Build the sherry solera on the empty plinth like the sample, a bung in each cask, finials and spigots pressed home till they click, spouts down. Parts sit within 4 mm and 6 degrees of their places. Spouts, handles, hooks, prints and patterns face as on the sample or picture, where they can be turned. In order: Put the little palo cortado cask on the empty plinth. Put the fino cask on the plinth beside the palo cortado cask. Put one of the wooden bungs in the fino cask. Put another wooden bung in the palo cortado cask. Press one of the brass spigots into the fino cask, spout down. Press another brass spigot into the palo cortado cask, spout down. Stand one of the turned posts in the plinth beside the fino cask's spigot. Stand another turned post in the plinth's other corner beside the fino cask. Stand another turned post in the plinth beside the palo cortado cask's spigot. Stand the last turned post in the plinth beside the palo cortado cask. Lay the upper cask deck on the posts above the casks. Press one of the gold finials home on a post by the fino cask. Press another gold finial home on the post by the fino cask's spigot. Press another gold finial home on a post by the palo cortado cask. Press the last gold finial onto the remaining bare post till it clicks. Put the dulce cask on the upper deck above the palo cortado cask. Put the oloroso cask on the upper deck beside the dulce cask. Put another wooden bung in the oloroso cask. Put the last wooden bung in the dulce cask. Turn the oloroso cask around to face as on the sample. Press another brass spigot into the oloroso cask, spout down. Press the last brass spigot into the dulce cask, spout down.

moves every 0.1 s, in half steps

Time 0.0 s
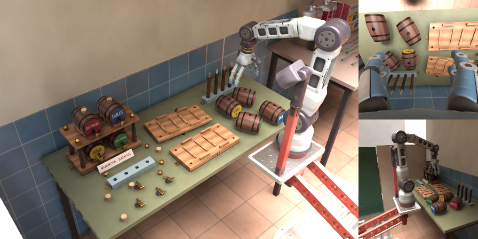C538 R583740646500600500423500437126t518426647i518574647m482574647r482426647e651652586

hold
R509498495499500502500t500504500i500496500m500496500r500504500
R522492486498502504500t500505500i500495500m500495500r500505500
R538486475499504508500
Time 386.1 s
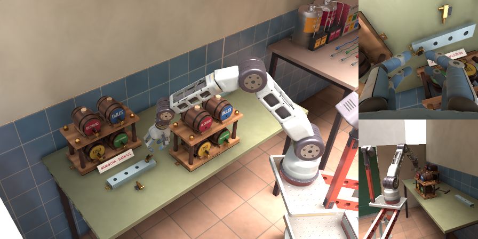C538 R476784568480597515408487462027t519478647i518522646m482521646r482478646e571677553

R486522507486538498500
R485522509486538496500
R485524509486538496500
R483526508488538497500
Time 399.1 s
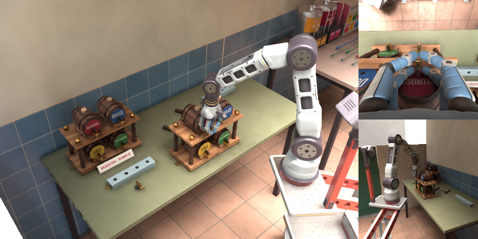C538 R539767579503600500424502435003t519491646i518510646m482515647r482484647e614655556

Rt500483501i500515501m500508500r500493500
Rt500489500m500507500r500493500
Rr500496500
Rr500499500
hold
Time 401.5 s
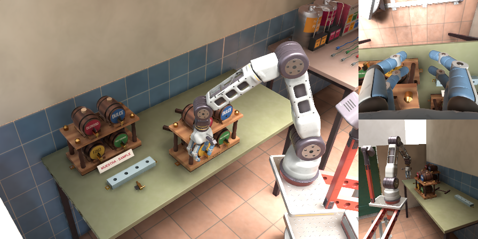C538 R525777547502600500420502440043t519471646i518529647m482529647r482471646e603658548

R400558483499506502500
R400558483499506502500
R400558483499506502500
R400558483501506503500
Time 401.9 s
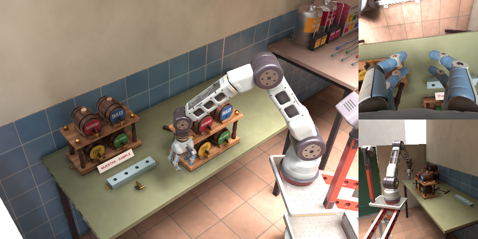C538 R505788544502600500417502444043t519471646i518529647m482529647r482471646e582669547

R399558480501506503500
R398558482
R400556483499504502500
R400556483499506502500
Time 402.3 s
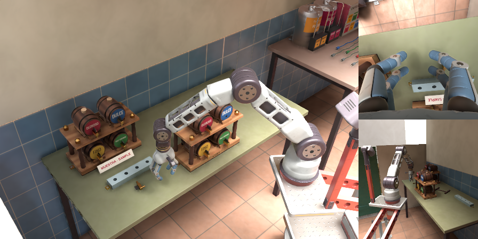C538 R484800540502600500416502446043t519471646i518529647m482529647r482471646e564684544

R401556481499506502500
R407554482499504502500
R416548486
R429540487501502503500
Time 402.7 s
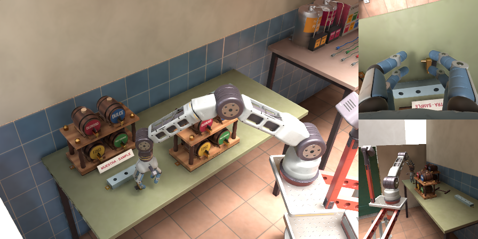C538 R466810537501600500414501449043t519471646i518529647m482529647r482471646e550702542

R441534491
R458524492499502502500
R469518495
R486508498
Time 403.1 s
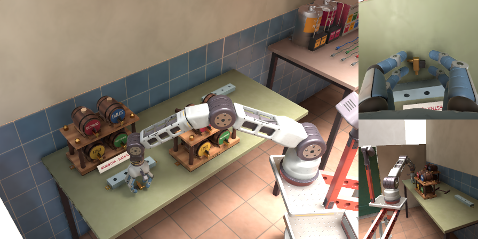C538 R458815535501600500414501450043t519471646i518529647m482529647r482471646e544714542

R494504499
hold
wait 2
R502506501502498501500
R501512503502496501500
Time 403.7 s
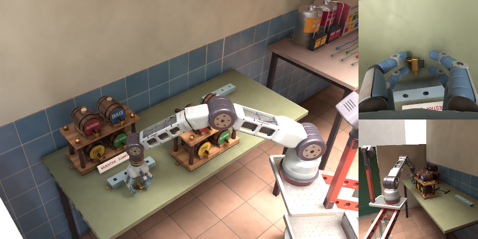C538 R458815536500600500414500449043t519471646i518529647m482529647r482471646e543714541

R502518501
R502520501
R500518500
R500514500
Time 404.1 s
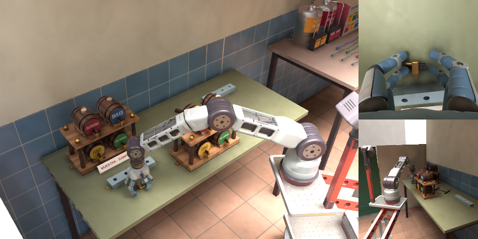C538 R458819536500600501414501448043t519471646i518529647m482529647r482471646e542716541

R500510500
R500506500
hold
hold
Ri500501500
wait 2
Rt500503500i500496500m500496500r500503500
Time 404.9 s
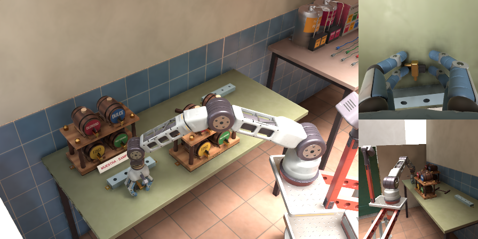C538 R458820536500600501414500448042t519471646i518529647m482529647r482471646e542717541

Rt500506500i500493500m500493500r500507500
Rt500509500i500490500m500490500r500510500
Rt500504500i500495500m500495500r500505500
Rt500504500i500495500m500495500r500505500
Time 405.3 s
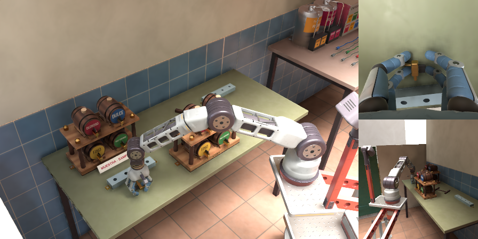C538 R458820536500600501414500448026t519479646i518521647m482523647r482477647e542717541

Rt500501500i500498499m500496499r500503499
Rt500504498i500493497m500490497r500509497
Rt500508498i500488496m500485495r500515495
Rt500509497i500487495m500482494r500517494
hold
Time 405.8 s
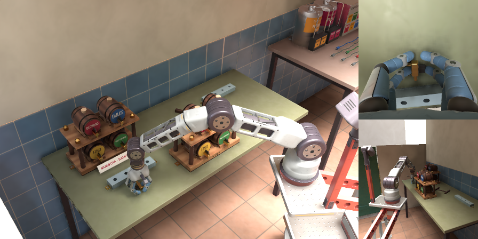C538 R458820536500600501414500448007t519486644i518510643m482522646r482479646e542717541

Ri500496498m500483494
Rt500499500i500500501m500484495r500515495
Ri500502501m500485495r500514495
Rt500498501i500503502m500486496r500513496
Ri500502501m500487496
Ri500501500m500485495r500514495
Rm500486495
R500500500500498500500r500513496
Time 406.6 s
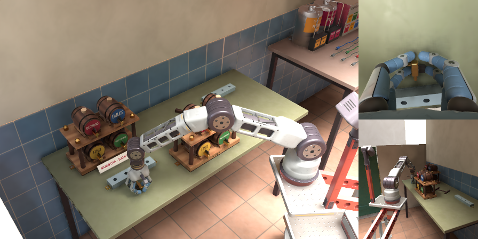C538 R458820536500600501414500448006t519487644i518508642m482521646r482479646e542717541

R501500503500488500500
R503498503500476500500r500514495
R503498503499470497500i500499500
R503498503499468497500
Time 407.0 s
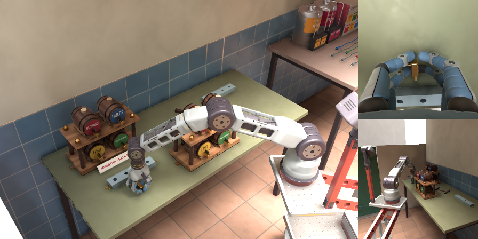C538 R458820536501600500422501437006t519487644i518508642m482521646r482479646e542716542

R503500503500468500500m500485495
R503500503500468500500m500486495
R501500503500470500500
R503500503500470500500i500501501
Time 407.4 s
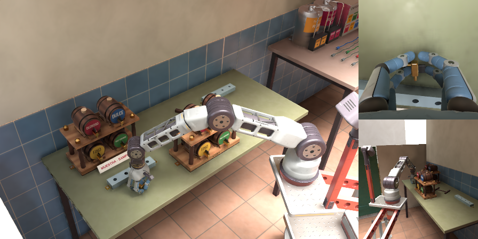C538 R459820537501600500438501422005t519487644i518508642m482521646r482479646e542716542

R503498503500470500500m500487496r500513496
R503498503500468500500i500501500
R503500503500468500500
R503500503500470500500
